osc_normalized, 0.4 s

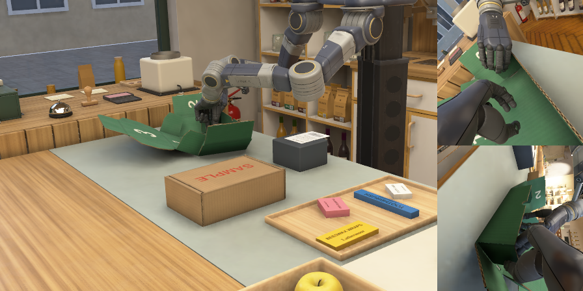R 501 -127 854, 64 1 -77, 0 100 1, 0, tips 13 41 123, 22 52 125, 4 53 126, -12 43 119, -27 49 109. L 517 13 849, 0 0 -100, -2 100 0, 24, tips 15 -28 124, 24 -66 125, 6 -67 125, -10 -40 65, -21 -39 58. Base. Camera 957 1788 1338, -24 -93 -28, -96 26 -5

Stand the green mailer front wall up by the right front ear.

[-0.007, 0.001, 0.004, 0.002, -0.004, -0.001, 0.99, 0.008, 0.002, 0.001, 0.000, 0.000, 0.000, -0.002, -0.008, -0.004, 0.000, 0.000, 0.000, 0.000, 0.000, 0.000, 0.207, 0.290, 0.390, 0.000, 0.000, 0.000, 0.46, 0.000, 0.000, 0.000, 0.000, 0.000, 0.000, 0.000, 0.000, 0.000, 0.000, 0.001, 0.008, -0.002, 0.000, 0.006, 0.002, 0.000, 0.000]
